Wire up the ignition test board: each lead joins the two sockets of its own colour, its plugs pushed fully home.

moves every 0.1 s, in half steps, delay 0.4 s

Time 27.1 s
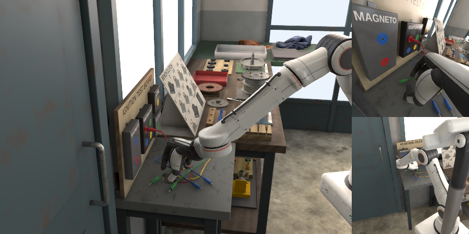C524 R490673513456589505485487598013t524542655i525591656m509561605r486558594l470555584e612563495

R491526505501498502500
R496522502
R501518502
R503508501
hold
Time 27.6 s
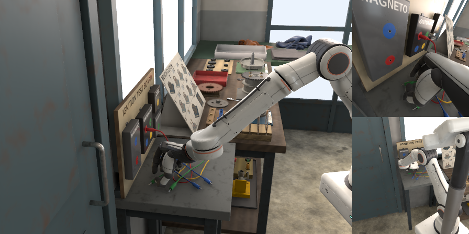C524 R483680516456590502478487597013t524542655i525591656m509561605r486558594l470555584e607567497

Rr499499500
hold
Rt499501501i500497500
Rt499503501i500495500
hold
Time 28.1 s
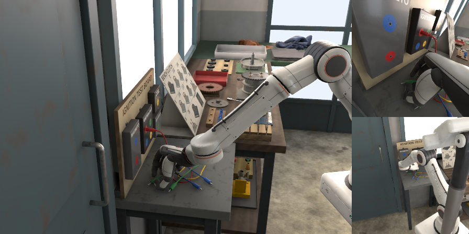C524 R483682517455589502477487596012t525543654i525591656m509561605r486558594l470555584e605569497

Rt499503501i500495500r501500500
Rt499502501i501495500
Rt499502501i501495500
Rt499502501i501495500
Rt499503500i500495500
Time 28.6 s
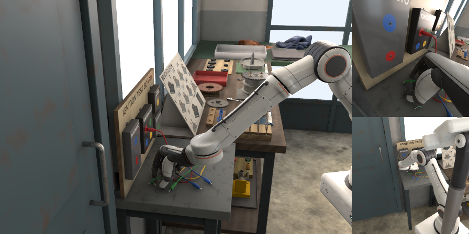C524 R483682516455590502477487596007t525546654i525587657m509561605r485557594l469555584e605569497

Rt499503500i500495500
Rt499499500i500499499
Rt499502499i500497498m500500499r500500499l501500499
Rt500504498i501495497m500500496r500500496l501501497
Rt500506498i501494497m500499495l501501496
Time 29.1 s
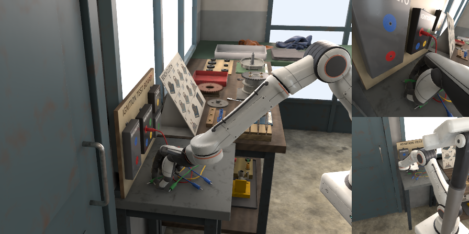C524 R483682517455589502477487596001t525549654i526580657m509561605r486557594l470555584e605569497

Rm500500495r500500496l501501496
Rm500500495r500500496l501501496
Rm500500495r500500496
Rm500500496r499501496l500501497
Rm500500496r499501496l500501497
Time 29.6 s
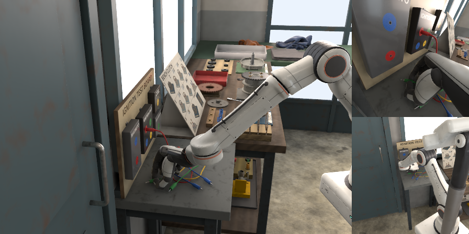C524 R483683517455589502477486596000t526550653i526577655m509561601r486557590l470556581e605569497

R501502502497500499500i501495499m500500496r499501496l500501497
R502502504489500497500m500500496r500501496l500501497
R502500504480500497500
R502494504485500497500t500506499i501495498m500502498r500502498l500501498
R504484500
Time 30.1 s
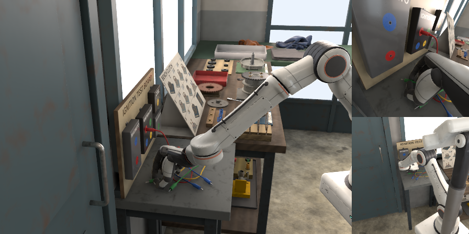C524 R483683517456590502477487596000t526551653i526577655m510561594r486558584l470558576e605569497

R510470502t499505499i500496498m500502498r499502498
R521458505t499503499i500497499m500501500r499501500l501500500
R540450513498504501500m500500502r500500502l501499502
R558448520497506499500m499499504r500500503l501499503
R571448528496508497500t500504498i501496498
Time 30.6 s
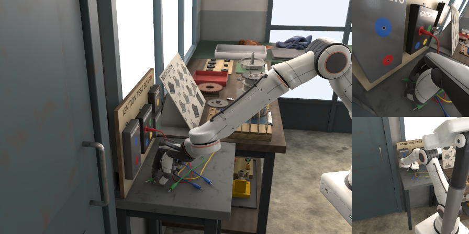C524 R483681516458590493477497597000t525551655i527577657m510563590r486559581l469559573e607567499

R579450535495510496500
R582454545495512496500t500505498i501495497m500500499r500500499l500500499
R580460553495514496500i501494497m500501498r500501498l500500498
R576466564494516497500t501506498m500501497r500501497l500501498
R570470574494518497500t501507497i501493497l500501498
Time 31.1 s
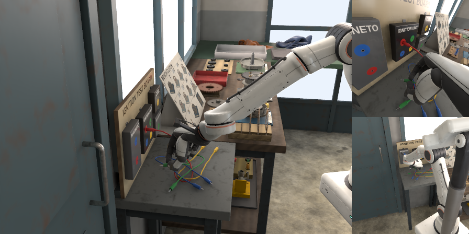C524 R497667522458590493482499598000t525551655i526577657m509563593r486560583l469558575e620558501

R557476583493518495500r499501498
R539484592493518495500t500507497m500500499
R515494598493520495500
R492502601495520494500
R469510597495518496500t500506498i501494497
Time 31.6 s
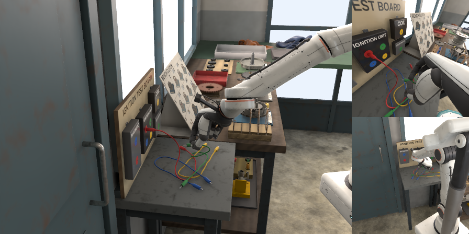C524 R517658538459591494496505600000t525551655i526577657m509564590r486560580l469559573e639550506

R453514588496516497500i501495497
R438516580496516497500t500506497i501494497
R429516566496514497500t500507497
R432514551499512498500i501493496
R440510536500508500500
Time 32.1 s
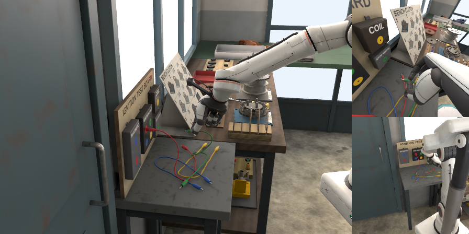C524 R516658565462592494513512598000t525551655i526577657m509564589r485561580l468559572e634551512

R455506521
R472502510
R488498502
Rt500505497i501495497
Rt500503498i501497498m500500501r500500501l501499501
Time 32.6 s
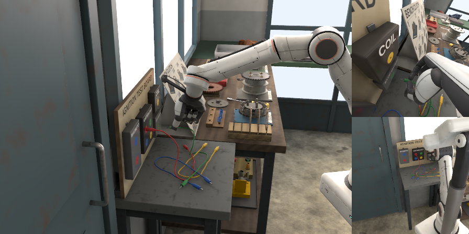C524 R499662580464593494524515596000t525551655i526577657m509564589r485561580l468559572e613564521

Rm500500503r500499502l501499502
Rm500499504r500499503l501499503
Rm500499504r500499503
hold
hold
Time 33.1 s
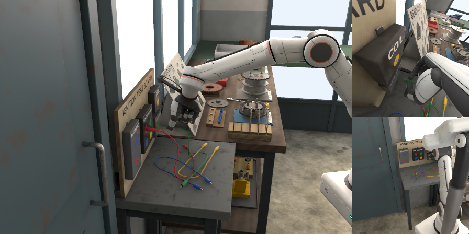C524 R496663581463593495524514596000t525551655i526577657m509563590r485561580l469559573e610566522

R502496499
Rm500500501l501499501
hold
R501498497
hold
R502498499
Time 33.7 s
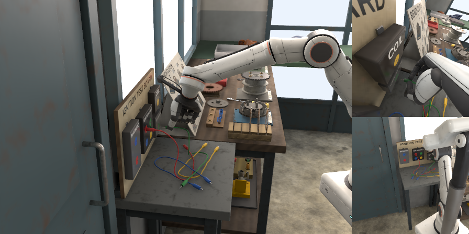C524 R496662581463593495524514596000t525551655i527577657m509562594r485559584l469558576e610566522

hold
R497498499501506502500
R488498499500514504500
R486498498500514504500
R489498501t500504498i500496498
R494498501t500505498m500500499r500500499l501500499
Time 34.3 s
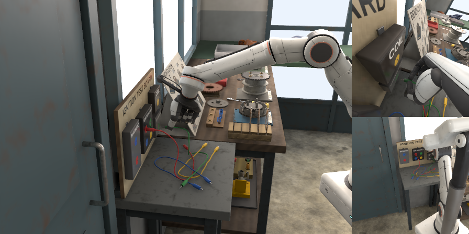C524 R496662580463593495524514596000t525551655i527577657m509562595r486559584l469557576e610566522

R494496501i501495498m500501498r500501498l501501498
R496496500t500504498i500497498l501501499
R496498500m500501500r500501500
Rm500500501r500499501l500500501
Ri501496498
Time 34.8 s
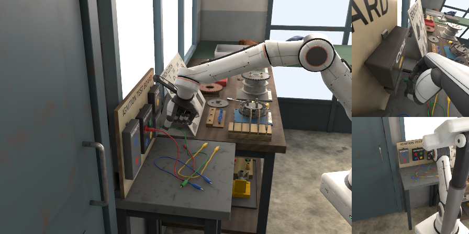C524 R492662581461592499531515594000t525551655i526577657m509562595r486559584l469557576e607569522

hold
hold
R503498501502500504500t501504498m500499501r500500501l501499501
R503498501501498506500t501507497i501493496
Rt502510496i502490495m500500498r500501498l501500499
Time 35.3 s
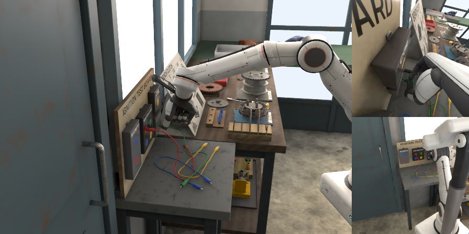C524 R491662581461592498531515594000t525551655i526577657m509563594r486559584l469558576e606570522

Rt501510496m500501497r500501497l500501497
R497498499m500501496r500501496
R494498501t501512494i501488493m500501497r499501497l500501498
R494498501t502514493i502487492
R494498501t503516492i503485491
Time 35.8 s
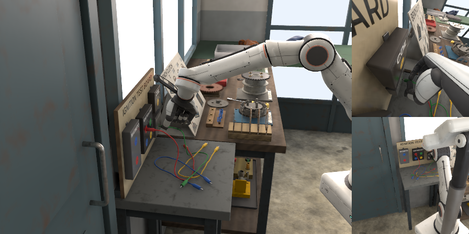C524 R491662581458591498530515594000t525551655i527577657m509563593r486560583l469558576e607569522

R496498500t503518491i504483490r500501499l500501499
Rt503520490i504481488m500500499
Rt503520489
hold
Rt502516492i503485491
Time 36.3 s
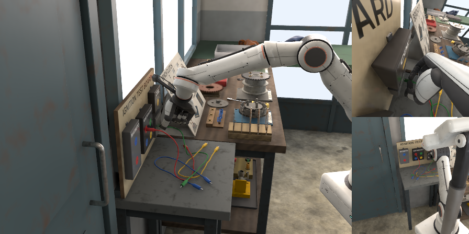C524 R490662581459591498530515594000t524552655i526577657m509564590r485560580l469559573e606570522

R498498501t501505498i501495498
R496498502t500499500i500501500
R498498501t500498500
R502498499501500502500t501498500i500502500
R510502497503502505500t501497500i500503500
R516506496505502509500t500495500i499507500m500499503r500499502l500499502
R518506495506504511500t500496500m500499508r500500505l500500504
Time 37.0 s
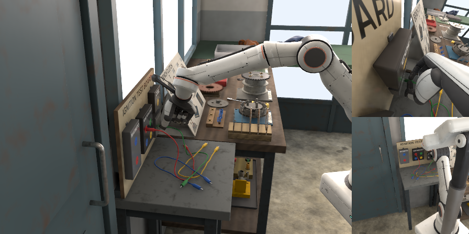C524 R489662581458591499530515594000t524551655i526577657m509564589r486561580l468560572e606570522

R518504495506504511500t500498500m500497511r500499506l501498505
R512502496t500501500m500498510r501495507l502497508
Rt500503500i500500499m500500507r500496506l501498505
Ri500499499m500502505r500499506l500500504
Rm500501503r500501505l500500502
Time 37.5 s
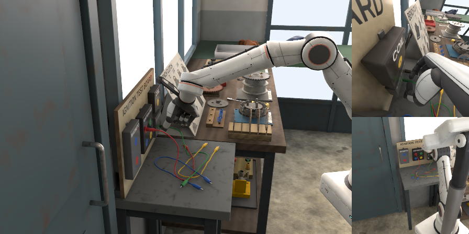C524 R491663581453588502531514594006t524546655i525584657m509563592r486560582l468559574e609567521

R502498499t500503500i500497500m500500503l501499503
Rt500504500i501495500r500500502
Rt500504500i501495500l501499502
Rt500499500i501495500
Ri500495500
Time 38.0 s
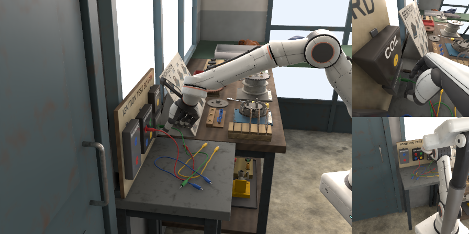C524 R492664581451587503531514594004t524548655i525585657m509562604r486557592l469557582e610566520

Ri500495500
Rt500504498i500497498m499500500
Rt501512495i502491494m500500496r500500497l500501497
Rt502516493i503488492m500499495r500500496l501501496
Rt501510496i501492496r500500496
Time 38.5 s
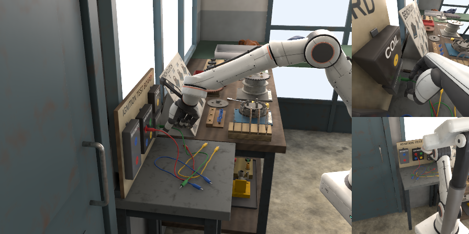C524 R492664581451587503531514594000t524550655i526578657m509561606r486557594l470555585e610566520

Rm500500495r500500496l501501496
Rm500500495r500500496
Rt502510496i502492496r500500496l501501497
R500498500m500500496r500501496l500501497
R498496501t502511495i502491495m500500496r500501496l500501497
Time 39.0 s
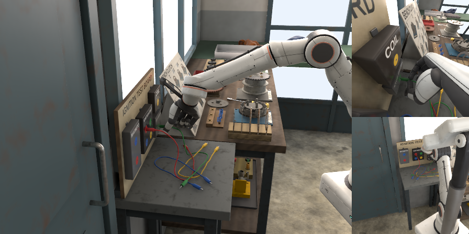C524 R492664581451587503531514594000t524553654i527575656m509561601r486557590l470556581e610566520

R494496501t502513494i502488494m500500496r499501496l500501497
R488496499t503515493i502487493m500501496r499501496l500501497
R484496499t503517492i502485492l500501497
R482496500t503519490i502483490m500502498r500502498
R481494499t504520490i502481489m500502498
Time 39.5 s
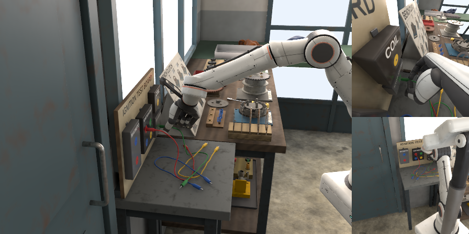C524 R492664581451587503531514594000t524553654i527576656m509561594r486558584l470558576e610566520

R481492499r500502499
R481494499
R483492498
hold
hold
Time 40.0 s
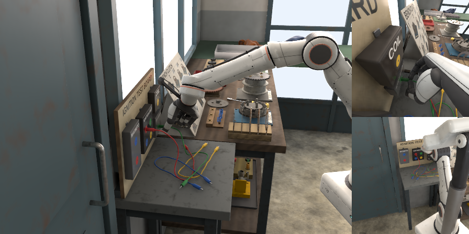C524 R491664581451587504532514594000t522555654i527576656m509563590r486560580l469559572e608567521

R493496499t505515492i503484492r499501499
R502498499t504511495i502488495
R506498499t504508496i502491496
R506498499t503506497i501493497
R505498497t503506497i501494498
Rt502503498i500496499m500500501r500500501l500500501
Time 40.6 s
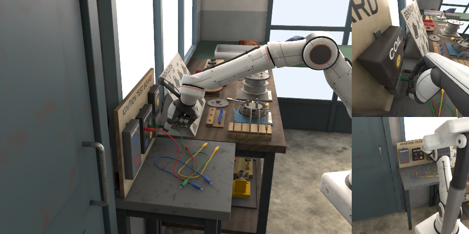C524 R491664581451587504532514594000t522555654i527576656m509564589r486561579l469559572e609567521

Ri500497499m500499504r500499503l501499503
Rm500499505r500499504l501498504
Rt501504498m500500503l501499502
Rt501501499i500501499m500499504r500498503l501499502
Rt501496500i499508500m500499507r500498506l500499502
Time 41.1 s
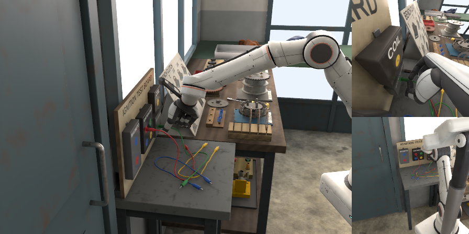C524 R491664581451587503531514594000t523553655i526576657m509564589r485561579l469559572e609567520

Rt501493499i499512499m500499506r500500506l501498508
Rt501492500i499511500r500500506
Rt500495500i499506500m499500503r500500503l501499506
Rt500498500m499500503r500500503
Rm500499505r500499502
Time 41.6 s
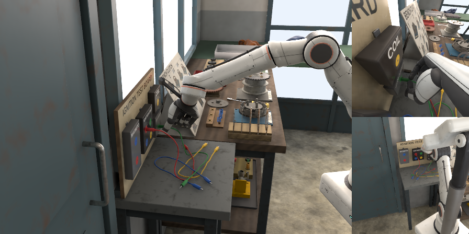C524 R491664581451587503531514594000t524552655i526578657m509562596r486558585l469557577e609567520

Rm500500503r500499502
Rm500501503
R503494501
R506486499
R512480498
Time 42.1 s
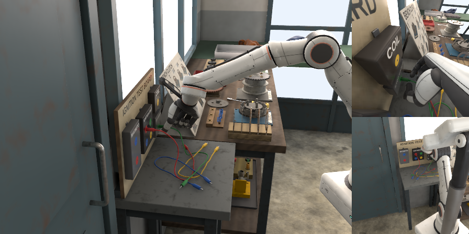C524 R492664581451587503531514594009t524545655i525589657m509561602r486558592l470555584e610566520

R522480495500502500500
R534480491500506500500
R541480488502516499500
R544482484502526499500
R544488480504530498500
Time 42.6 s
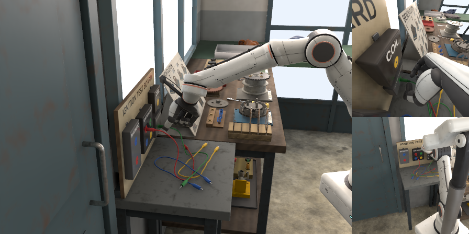C524 R493662581451587503531514594010t524545655i525589657m509562605r486557593l470555584e611565520

R543490478505534497500
R543494478503536496500
R539498480503536496500
R536500479503536496500
R535500480503536496500
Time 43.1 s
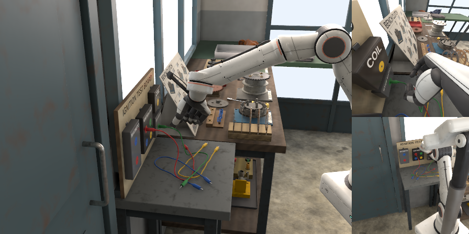C524 R503657578453587513547512588010t524545655i525589657m509562605r486557593l470555584e616561517

R535502480503536496500
R533504481504534495500
R532506479503536496500
R530508480503536496500
R529510483504536498500
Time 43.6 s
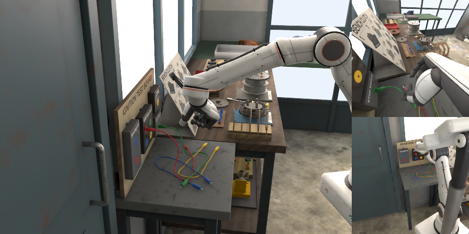C524 R514656573462587531574508567010t524545655i525589657m509562605r486557593l470555584e613563513

R527512483504534498500
R527512483503534496500
R527514482503536496500
R525520483503536496500
R524522485503536496500
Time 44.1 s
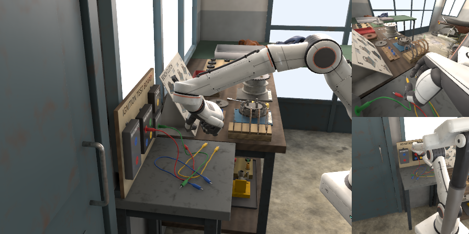C524 R523658569477587544592504540010t524545655i525589657m509562605r486557593l470555584e606568512

R523526488504536498500
R521532489504534498500
R516534492503528496500
R511532494501524497500
R507528496502516499500
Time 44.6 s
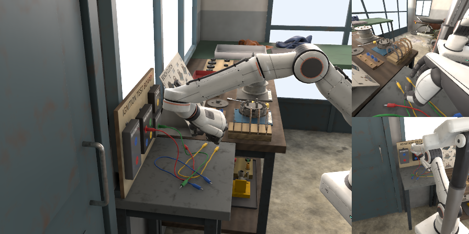C524 R531662565496586551600501507010t524545655i525589657m509562605r486557593l470555584e598576513

R504524500
R502514499500502500500
R502502499
hold
hold
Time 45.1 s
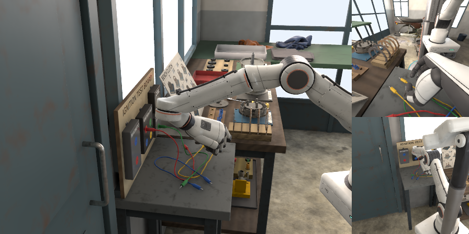C524 R535671563511584553598499482010t524545655i525589657m509562605r486557593l470555584e592585516

hold
R510504511
R518512522
R524518528498500501500
R522520525
